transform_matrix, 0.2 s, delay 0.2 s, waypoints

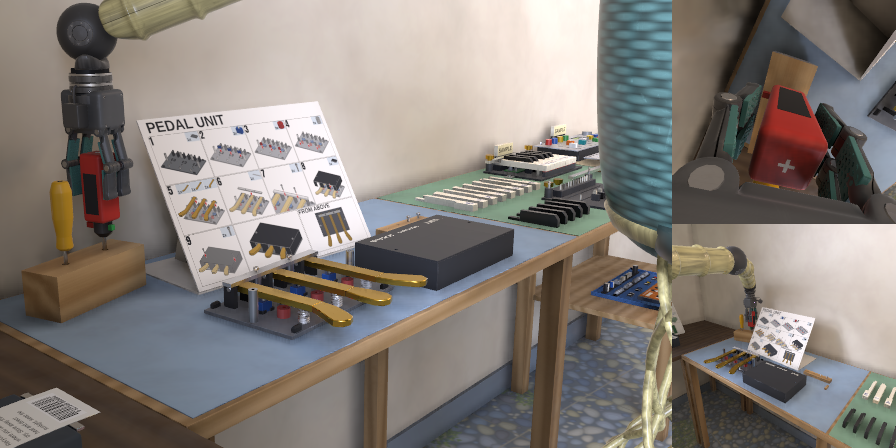R 940 140 175, -1 0 -100, -97 -25 1, 57. Camera -124 826 432, 62 -74 -26, -76 -65 0
matrix: 0.247 -0.969 -0.007 0.940 -0.969 -0.247 0.003 0.140 -0.005 0.006 -1.000 0.175; gripper: 0.057

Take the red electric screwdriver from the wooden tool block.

matrix: 0.247 -0.969 -0.001 0.940 -0.969 -0.247 0.003 0.139 -0.003 0.001 -1.000 0.168
